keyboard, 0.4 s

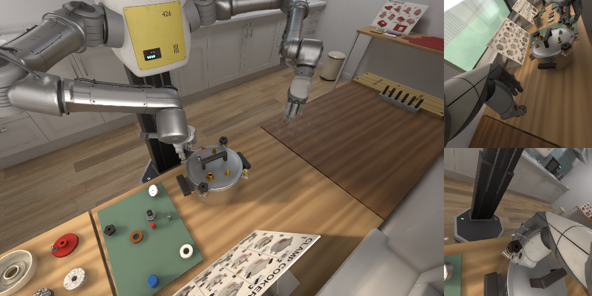R -127 543 516, -1 100 -1, 11 1 99, 26, tips 15 28 134, 26 71 135, 7 70 135, -11 44 70. L 268 471 655, 0 100 0, 30 0 96, 32, tips 15 -27 135, 26 -74 136, 7 -75 136, -11 -43 71. Base. Camera 703, 1 71 71, 100 -2 0

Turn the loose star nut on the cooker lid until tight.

R> s2 k1 e36 x16 thumb 0 7 -3 index 0 -5 -1 middle 0 -5 -2 ring 0 0 -3 L> x1
